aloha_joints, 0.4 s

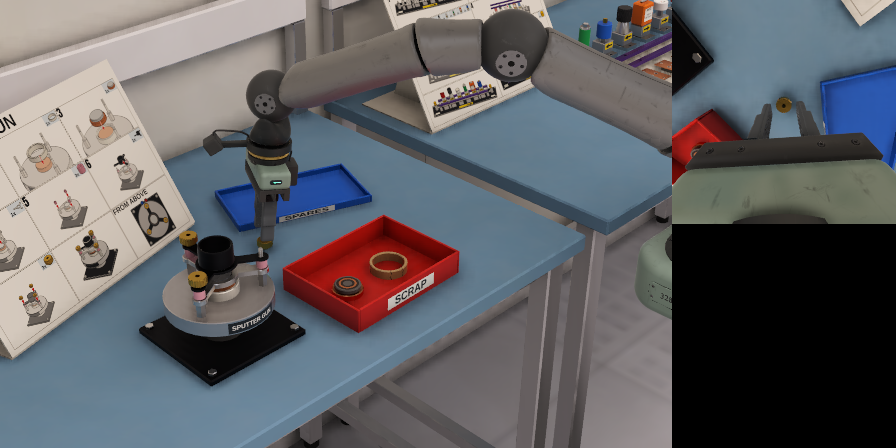R joints 44 57 -12 56 14 63 -29, 503 -533 900, 10 -4 -99, -46 -89 -1, 35. Torso joints 494. Base. Camera 1445 669 1810, -58 -63 -51, -73 68 -2
[0.776, 0.992, -0.207, 0.977, 0.248, 1.099, -0.512, 0.32, 0.494, 0.000, 0.000, 0.000]

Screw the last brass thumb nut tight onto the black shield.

[0.775, 1.000, -0.205, 0.993, 0.250, 1.074, -0.513, 0.32, 0.494, 0.000, 0.000, 0.000]
